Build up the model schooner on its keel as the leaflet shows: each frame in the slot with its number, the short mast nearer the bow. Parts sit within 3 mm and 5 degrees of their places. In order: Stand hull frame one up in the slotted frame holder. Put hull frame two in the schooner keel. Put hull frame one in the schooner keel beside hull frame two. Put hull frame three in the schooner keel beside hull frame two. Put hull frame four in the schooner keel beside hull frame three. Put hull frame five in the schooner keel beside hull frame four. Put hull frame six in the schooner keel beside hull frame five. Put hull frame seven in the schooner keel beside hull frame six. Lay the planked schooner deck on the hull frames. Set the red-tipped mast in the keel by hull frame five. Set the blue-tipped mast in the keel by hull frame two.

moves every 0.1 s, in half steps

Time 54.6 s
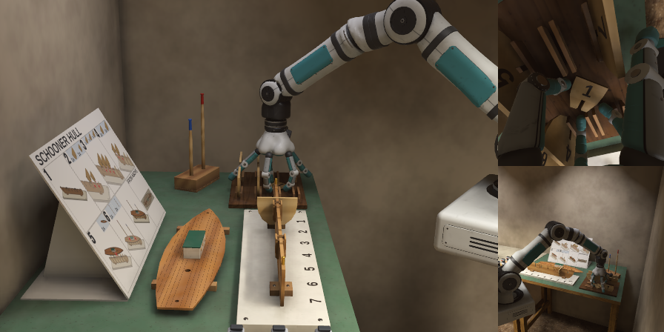C516 R518617621500600499523499403063t500461646i609465633m523533646r477532646l388463629e589506566

Rt500503501m498496501r502497501
Rm498496500
R503504499t500505500m497495500r503496500
Rt500506500m497495500r504495500
Rm497496500
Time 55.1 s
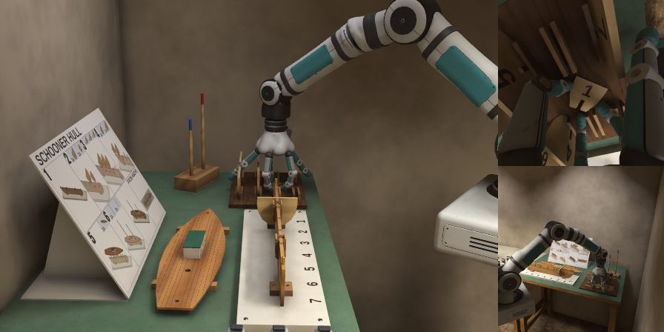C516 R518617621500600499523499403053t500465647i609465633m521528647r480528647l388463629e589506566

Rt500506500m497496500r503495500
Rt500500499m499500499r504495499
Rt500500499r504495499
Rr504495499
Rm500499500r501500500
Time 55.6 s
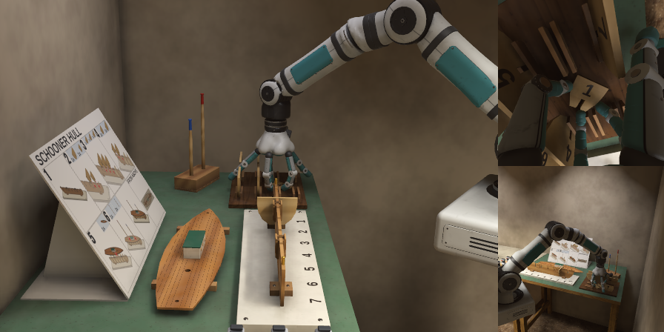C516 R518617621500600499523499403048t500465646i609465633m520528646r484521646l388463629e589506566

Rt500504499i503499497m498497499r501499499l502501502
Rt500505499i500500499m498496499r501499499l505502504
Ri498501501l506502505
Ri498501502l506502505
Rm498497499l506502505
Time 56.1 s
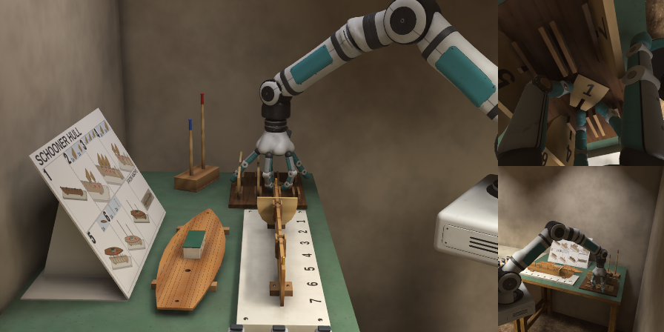C516 R518617621500600499523499403046t500467646i604466637m519527646r484521646l393465634e589506566

Ri501500499r502499499l506502505
Rl506502504
hold
Ri497501502r501499500l502501501
R503500497i496501503l502501501
R503496497
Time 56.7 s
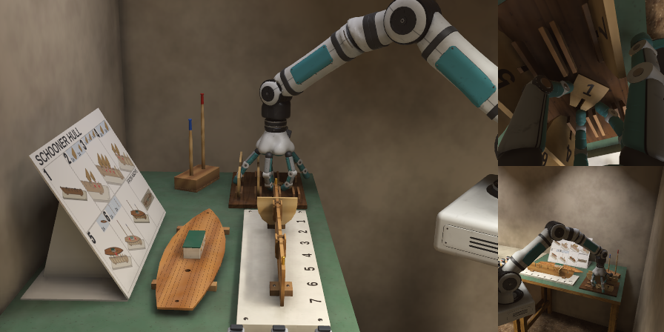C516 R518617621500600499523499403045t500467646i603467637m519527646r485520645l401468640e589506566

R503494499
R503490499
R503488499t500503499m498497499
R503486499m499498500r501499500
R502484501
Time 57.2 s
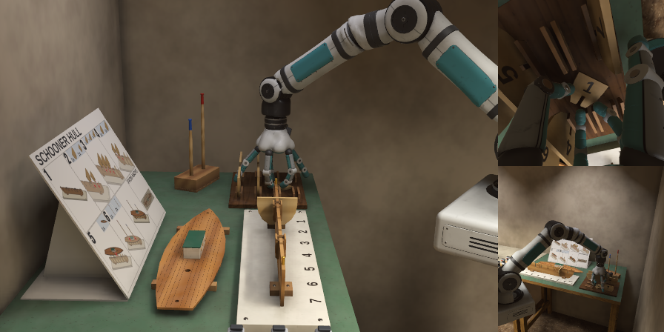C516 R518616621500600499523499403040t500471645i601467639m517524645r485519645l402468640e589505566

R502484501t500501500r501499500
Rt500501500m499499500r501499500
Rt500498502i512496490m501501501r500501501l485495489
Rt500501501m499498501r502499501
Rt500502501r502498501
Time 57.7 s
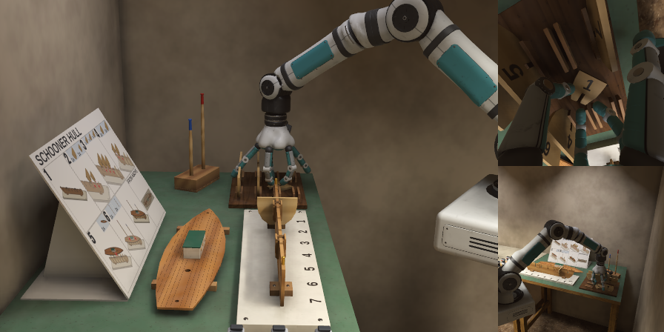C516 R518614621500600499523499403039t500471646i608465633m517524646r486519646l391465633e590505566

Rt500504500m498497500r503497500
Rt500504500m497496500r503496500
Rt500504500r503496500
Rt500504500m497497500r503496500
Rt500504500m497496500r503496500
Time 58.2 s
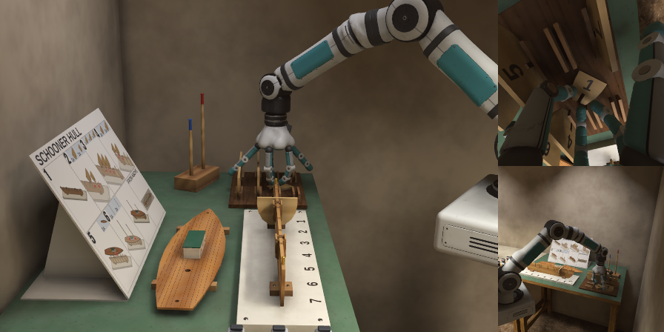C516 R518614621500600499523499403026t500477646i612464630m514519646r490514647l388463630e590505566

Rt500504500m497496500r503496500
Rt500504500m497496500r503496500
Rt500504500m497496500r503495500
Rt500504500m497496500r503495500
Rt500504500m497496500r504495500
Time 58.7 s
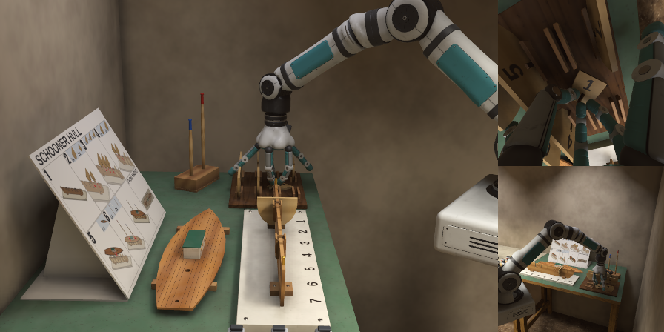C516 R518614621500600499523499403013t500483646i612464630m510513647r494508647l387463630e590505566

Rt500504501m497496500r504494502
Rt500504500m497495499
Rt500505500m496495500
Rm497497500r503498499
R503484499t500498500m501502499r496508497
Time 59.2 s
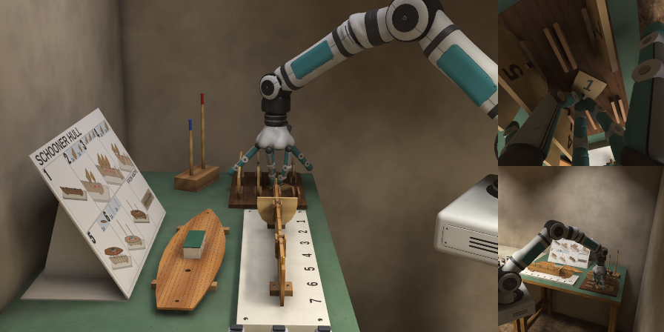C516 R518614621500600499523499403002t500489647i612464630m508509648r496502649l387463630e590505566

R503462499t500493500m503506499r493512498
R503442499500502500500t500492500m503506499r493513498
R504436502500504500500r494510500
R504452500500512500500r497505500
R504476500500526500500m501501500
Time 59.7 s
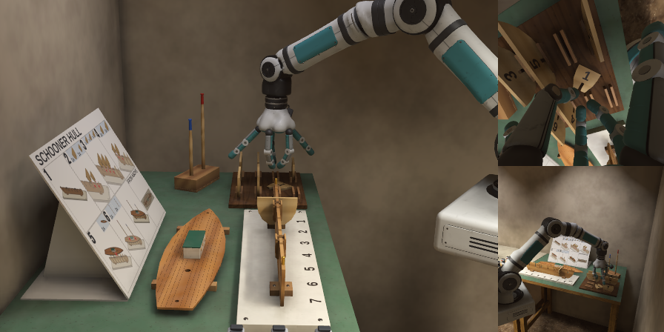C516 R518601621500600499519499402021t500481647i612464630m511515647r489515647l387463630e593501563

R507492499500534500500
R507496499500538500500
R509498500500538500500
R507498499500538500500
R507498499500538500500
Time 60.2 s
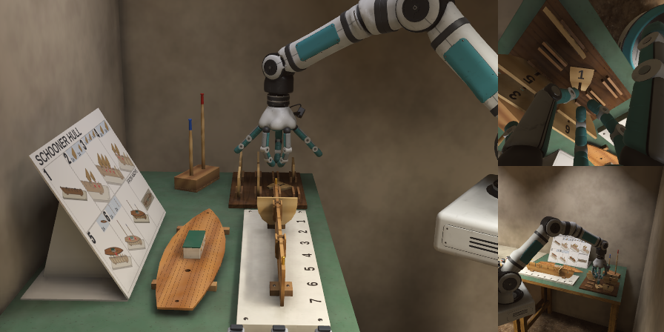C516 R519601621499600499485499401022t500481647i612464630m511515647r489515647l387463630e594499563

R507498499500536500500
R509498500500536500500
R507498499500538500500
R507498499500538500500
R507498499500538500500
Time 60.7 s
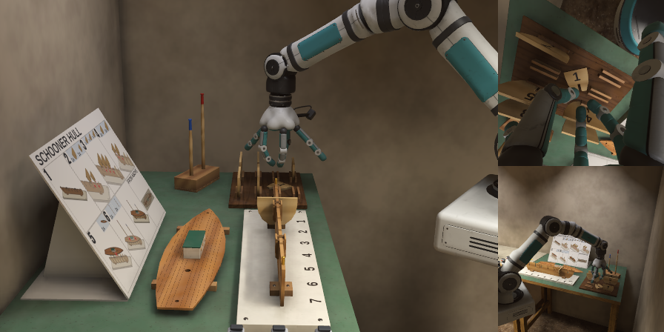C516 R521600620499600499452499412022t500481647i612464630m511515647r489515647l387463630e595498562

R506498501500536500500
R506498501500536500500
R507498499500538500500
R509498500500538500500
R509498500500536500500
